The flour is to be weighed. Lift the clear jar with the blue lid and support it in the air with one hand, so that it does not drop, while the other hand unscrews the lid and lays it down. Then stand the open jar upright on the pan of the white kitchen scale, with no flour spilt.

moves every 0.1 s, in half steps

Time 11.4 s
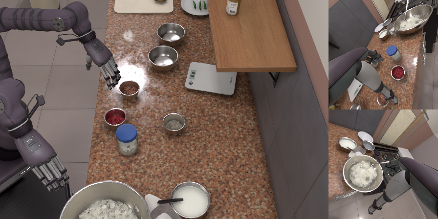C551 R417745394500600500572500431114t515476637i521609641m504609641r487610636l472611618e314734417 L437766506500600500428500569114t515524637i521391641m504391640r487390636l472389618e332733536

R496498500t500501500i500499500m500499500r500499500l500499500 L498498500t500499500i500501500m500501500r500501500l500501500
R498498500t500511502i500488500m500488500r500488500l501490503 L500498498498500502500t500496502i500505500m500505500r500505500l500504502
R498496504500502500500 L506498496494500504500t500492502l500508502
R503496508500504500500t500506502i500501500m500501500r500495500l500497501 L518500493489500511500i500505500m500505500r500505500
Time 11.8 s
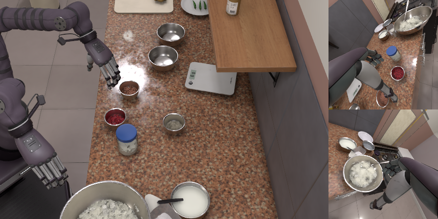C551 R417745395500600500572500430098t515486639i521598641m504599641r487599636l473602621e315734417 L438766506498600498428500569109t515519639i521396641m504395640r488395636l472396621e333733536

R503496512500506500500t500516502i500495501m500498500r500497500l500498500 L529500490483500515500t500495501i500505500m500505500r500505500
R505496518500508500500t500502500i500500499m500499500r500498500 L541502485477500522500t500500501i500501500m500501500
R507496522500510500500t500514501i500490500m500493500 L549504483472500526500t500488503i500506501m500503500r500503500
R508496524500510500500t501529500i499483500m500490499 L553510478468500530500t500499500i500502500m500502500r500501500
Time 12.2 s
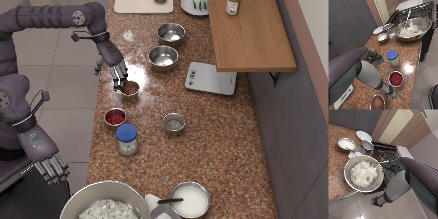C551 R418744398500600500568500427081t515499641i521593641m504596641r488597636l473600621e318735420 L445767502484597483428500569094t515509642i521401641m504399640r488400636l472398620e346731533

R510496525500510498500t500495499i500499500m500500499 L553514476466500532500t500489502i500509500m500505500
R508500524500510500500t500481497i500507499m500502500 L550518475466500532500t500506498i500499499m500501500
R508500526500512500500t499478498 L550520475466500530500i500497500m500499500
R510506525500512500500i500503500 L548526475466500530500
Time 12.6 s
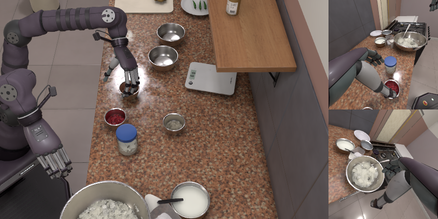C551 R420744402500600500563500423092t515489640i521596640m504596640r488597636l473600621e322737424 L453769497467588467428499570096t515513641i521402641m504401640r488400636l472398620e365731526

R510506525500510500500t500498500 L548530473466500530500
R508510524500510500500 L546534471466500532500
R508510526500510500500 L544538469466500532500
R508512526500510500500 L542544467466500532500
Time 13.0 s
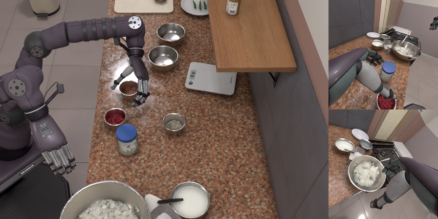C551 R423746407500600500558500418094t515487640i521596641m504596640r488597636l473600621e326739427 L462776490449569449429499570100t515515640i521401641m504400640r488400636l472398620e384736516

R508514524500510500500 L540548465466500532500
R507516522500510500500 L540552463466500532500
R507518522500510500500 L537554461466500532500
R505518522500510500500 L535556462466500530500
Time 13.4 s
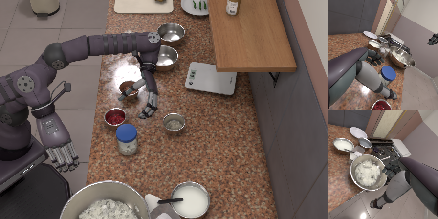C551 R425749411500600500552500415094t515487640i521596641m504596640r488597636l473600621e328741430 L469784483437545437429499571100t515515640i521401641m504400640r488400636l472398620e400745512

R505518522500508500500 L534558462468498530500
R503516518500508500500 L528554466472498526500
R503512514 L520544471475498522500
R501508510500504500500 L513530479483500515500
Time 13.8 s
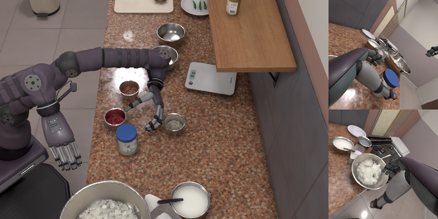C551 R427752414500600500549500413094t515487640i521596641m504596640r488597636l473600621e330743432 L473792477432525431429500570100t515515640i521401641m504400640r488400636l472398620e410755511

R498504506 L507516487491500509500
R496502502 L502508494
hold
hold
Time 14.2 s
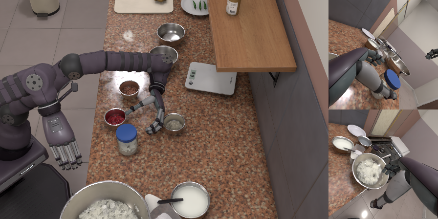C551 R427753415500600500548500412094t515487640i521596641m504596640r488597636l473600621e330743432 L474794475431520430429500570100t515515640i521401641m504400640r488400636l472398620e412758511

L498498498500500500500
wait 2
L496496500
hold
R492498501
hold
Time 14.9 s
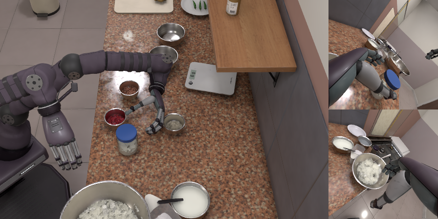C551 R427753415500600500548500412094t515487640i521596641m504596640r488597636l473600621e330743432 L474794475431519430429500570100t515515640i521401641m504400640r488400636l472398620e412758511

hold
hold
L496500498t500499500m500501500r500501500l500501500
L491506493t500496501i500501500r500502500l500502500
L483516483t500486502i500507500m500504500
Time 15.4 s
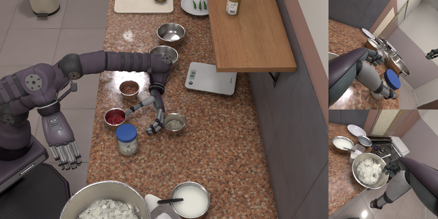C551 R426753415500600500548500412094t515487640i521596641m504596640r488597636l473600621e329742432 L474794475431519430429500570098t515514640i521401641m504401640r488401636l472399621e412758511

L470532470t500496501i500502500m500502500
L459546457t500488501i500507500m500505500
L450552449t500508498i500498500m500499500
L446552449
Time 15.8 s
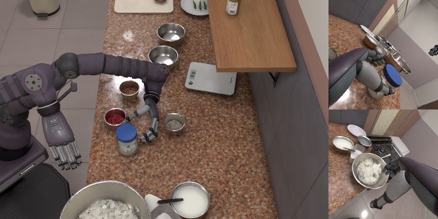C551 R426753415500600500548500412094t515487640i521596641m504596640r488597636l473600621e330742432 L469801469431519430429500570081t515503642i521407641m504405640r488401636l472400620e410754508

L447544453
L451534459
L458522465
L466514474t500494500i500505500m500506500r500506500l500506500
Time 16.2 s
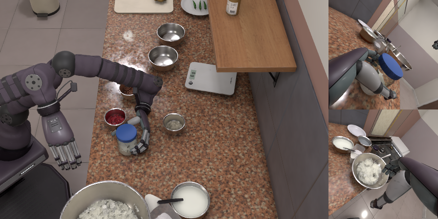C551 R426753415500600500548500412094t515487640i521596641m504596640r488597636l473600621e330742432 L460809461431519430429500570095t515513640i521403641m504403640r488401636l472400620e406751507

L477506484t500487500i500511500m500512500r500512500l500513500
L487504491i500511500m500511500r500511500
Lt500490501i500505500m500503500l500504500
L496498498t501474499i500514498m500508499l500502500
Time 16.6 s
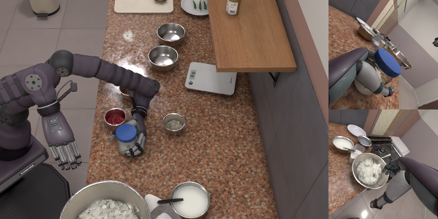C551 R426753415500600500548500412094t515487640i521596641m504596640r488597636l473600621e330742432 L457810458431519430429500570070t515500640i521415641m504414640r488414636l472412620e405750507

Lt500501500i500501500m500502500r500501500l500501500
Lt499509499i500505500m500505500r500505500
Li500499501m500504501
Li500499500m500505500r500505500
